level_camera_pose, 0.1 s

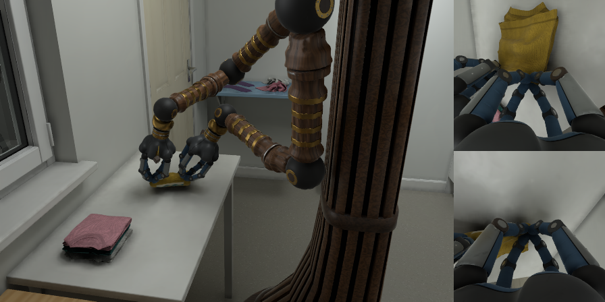R -284 657 1335, -25 96 8, -75 -25 61, 6, tips 0 -14 175, 10 -1 173, 0 11 173, -12 2 174. L -161 655 1354, -55 84 1, 51 32 80, 6, tips 0 15 175, 9 2 173, 0 -11 174, -12 -3 175. Base. Camera 1521, 0 38 92, 100 1 0
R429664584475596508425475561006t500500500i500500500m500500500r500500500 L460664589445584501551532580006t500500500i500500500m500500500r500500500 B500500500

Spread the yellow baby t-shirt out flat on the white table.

R429663583475596507425475562000t500506497i496502497m500493496r508498496 L460662588445583502551532580000t500496498i495498497m499507496r510503495
